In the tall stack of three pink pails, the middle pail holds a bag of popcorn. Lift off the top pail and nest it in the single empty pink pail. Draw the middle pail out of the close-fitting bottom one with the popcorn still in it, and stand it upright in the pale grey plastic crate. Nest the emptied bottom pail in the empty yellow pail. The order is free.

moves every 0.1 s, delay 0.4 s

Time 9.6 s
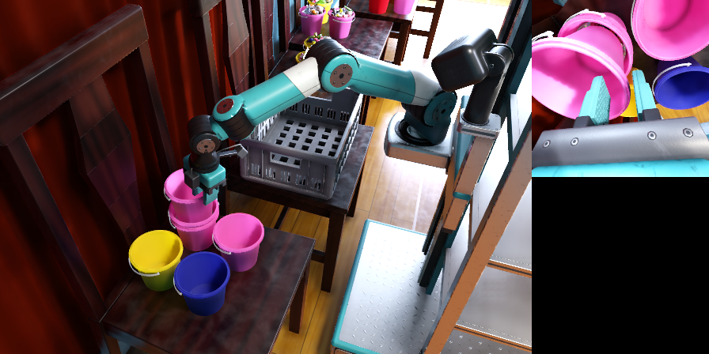C542 R462701452492599508572511432031e533624475

R500500500500500500496
hold
R500500500500500500496
hold
R500500500500500500496
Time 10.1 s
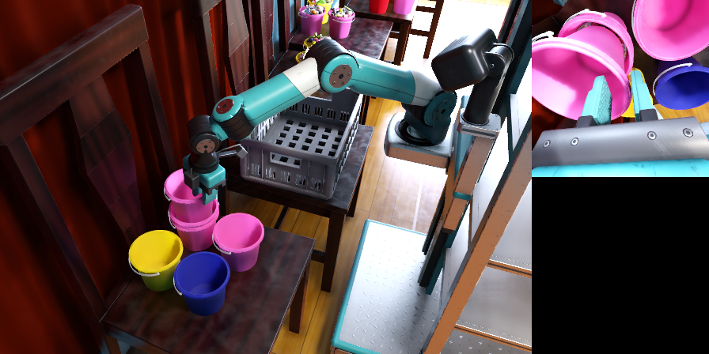C542 R462701452492599508572511432023e533624475

hold
R500500500500500500496
hold
R500500500500500500497
hold
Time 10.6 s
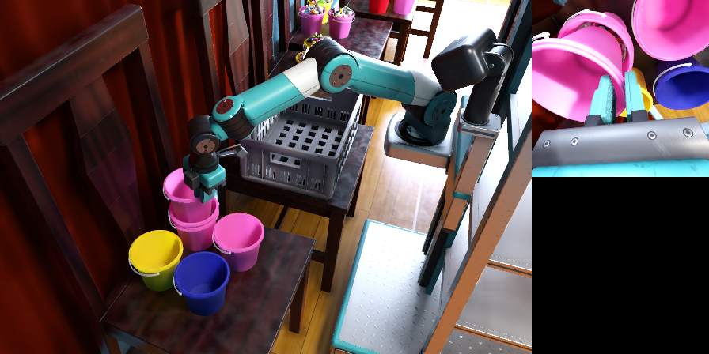C542 R462701452492599508572511432015e533624475

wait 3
R501484500
R503470498
R516468491500499501500
R531478483
R542487477500498500500
